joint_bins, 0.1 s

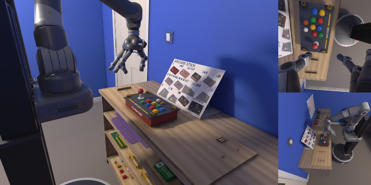R joints -91 24 -90 123 9 71 145, 448 97 265, 0 0 -100, -100 -3 0, 80, tips 0 -53 176, 30 125 157, 0 50 178, -30 125 156. Torso joints 750. Base. Camera -5 -688 477, 49 79 -36, 85 -53 1

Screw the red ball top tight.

done
